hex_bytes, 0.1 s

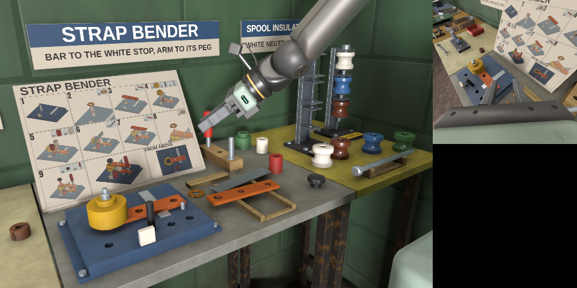R -27 206 726, -80 60 8, 10 0 99, 33. Camera 404, -1 33 94, 100 2 0

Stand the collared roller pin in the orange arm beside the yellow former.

7989317F87BD800839B33
